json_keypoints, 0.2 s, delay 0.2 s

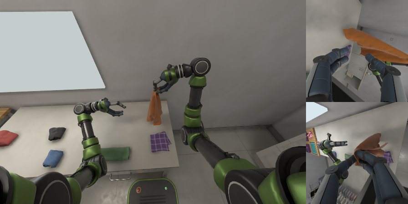R 547 -47 1207, 14 53 -84, 8 -85 -52, 0, tips 0 -7 146, 12 5 147, -12 4 147. L 557 185 1021, 7 -87 -49, 15 -47 87, 40, tips 0 29 146, 12 -28 147, -12 -28 147. Base. Head -3 49. Camera 113 -3 1600, 66 -3 -75, -5 -100 0
{"right": {"points": [529.2, -110.4, 1307.2, 545.7, -38.2, 1212.2, 547.4, -55.1, 1201.8], "thumb": [0.0, -7.0, 146.2], "index": [11.5, 4.7, 147.0], "middle": [-11.5, 4.0, 147.4]}, "left": {"points": [548.8, 290.0, 1079.5, 561.5, 171.3, 1047.1, 552.8, 199.7, 995.1], "thumb": [0.0, 29.1, 145.7], "index": [11.5, -27.8, 146.8], "middle": [-11.5, -27.8, 146.7]}, "base": [0.0, 0.0, 0.000], "head": [-0.049, 0.849]}

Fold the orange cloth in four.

{"right": {"points": [528.4, -110.7, 1313.8, 544.9, -38.6, 1218.8, 546.6, -55.5, 1208.3], "thumb": [0.0, 8.5, 138.8], "index": [11.5, -6.3, 141.8], "middle": [-11.5, -8.7, 141.6]}, "left": {"points": [539.2, 286.6, 1066.5, 551.1, 165.9, 1042.1, 534.0, 189.8, 989.6], "thumb": [0.0, 29.2, 145.6], "index": [11.5, -28.4, 146.4], "middle": [-11.5, -28.3, 146.1]}, "head": [-0.051, 0.851]}
